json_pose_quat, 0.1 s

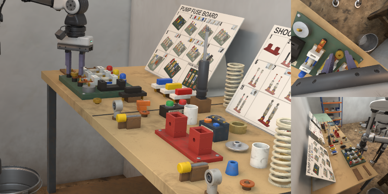R 565 -93 825, -1 0 -100, -27 96 0, 33. Base. Camera -728 -1085 1208, 84 46 -28, 50 -87 6
{"arm": {"position": [0.565, -0.093, 0.825], "rotation": [0.003, 0.134, -0.991, 0.000], "gripper": 0.033}, "base": [0.000, 0.000, 0.000]}

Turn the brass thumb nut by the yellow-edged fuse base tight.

{"arm": {"rotation": [0.003, 0.386, -0.923, 0.001], "gripper": 0.000}}
